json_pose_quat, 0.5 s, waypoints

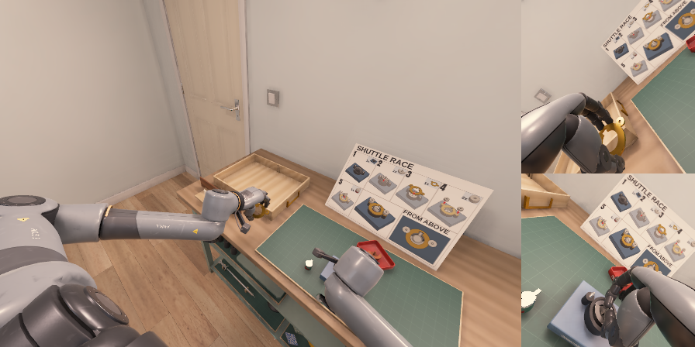R 529 -27 857, 4 -1 -100, 98 -21 4, 0, tips 16 37 107, 24 53 109, 6 45 64, -14 43 56. L 557 304 927, 34 6 -94, -92 21 -32, 51, tips 17 -12 124, 27 -80 125, 6 -80 125, -14 -43 57. Camera 127 44 1440, 71 41 -57, 50 -87 0
{"right": {"position": [0.529, -0.027, 0.857], "rotation": [0.014, 0.778, 0.628, 0.012], "gripper": 0.000, "thumb": [0.016, 0.037, 0.107], "index": [0.024, 0.053, 0.109], "middle": [0.006, 0.045, 0.064], "ring": [-0.014, 0.043, 0.056]}, "left": {"position": [0.557, 0.304, 0.927], "rotation": [0.154, -0.622, 0.763, -0.085], "gripper": 0.051, "thumb": [0.017, -0.012, 0.124], "index": [0.027, -0.080, 0.125], "middle": [0.006, -0.080, 0.125], "ring": [-0.014, -0.043, 0.057]}}

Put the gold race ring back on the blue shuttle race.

{"right": {"position": [0.530, -0.027, 0.850], "rotation": [0.014, 0.776, 0.631, 0.011], "thumb": [0.016, 0.036, 0.107], "index": [0.024, 0.054, 0.109], "ring": [-0.013, 0.043, 0.056]}, "left": {"gripper": 0.037, "thumb": [0.017, -0.024, 0.123], "index": [0.026, -0.075, 0.125], "middle": [0.006, -0.074, 0.123], "ring": [-0.013, -0.043, 0.057]}}
